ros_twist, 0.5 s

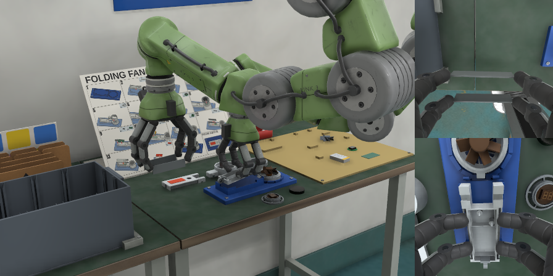R 460 -18 825, 1 4 -100, -98 22 0, 28, tips 19 -23 130, 18 21 130, -18 21 130, -18 -21 130. L 471 210 930, 0 0 -100, -21 -98 0, 75, tips 18 43 146, 18 -48 146, -18 -46 146, -18 46 146. Base. Camera -369 913 1327, 68 -67 -31, -71 -70 -3

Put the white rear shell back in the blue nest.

right_twist: {linear: {x: 0.000, y: 0.000, z: -0.006}, angular: {x: 0.00, y: 0.00, z: 0.00}}
right_gripper: {position: 0.013}
right_thumb: {thumb_x: 0.000, thumb_y: 0.000, thumb_z: 0.000}
right_index: {index_x: 0.000, index_y: 0.000, index_z: 0.000}
right_middle: {middle_x: 0.000, middle_y: 0.000, middle_z: 0.000}
right_ring: {ring_x: 0.000, ring_y: 0.000, ring_z: 0.000}
left_twist: {linear: {x: 0.000, y: 0.000, z: 0.000}, angular: {x: 0.00, y: 0.00, z: 0.00}}
left_gripper: {position: 0.061}
left_thumb: {thumb_x: 0.000, thumb_y: 0.000, thumb_z: 0.000}
left_index: {index_x: 0.000, index_y: 0.000, index_z: 0.000}
left_middle: {middle_x: 0.000, middle_y: 0.000, middle_z: 0.000}
left_ring: {ring_x: 0.000, ring_y: 0.000, ring_z: 0.000}
cmd_vel: {linear: {x: 0.000, y: 0.000}, angular: {z: 0.000}}
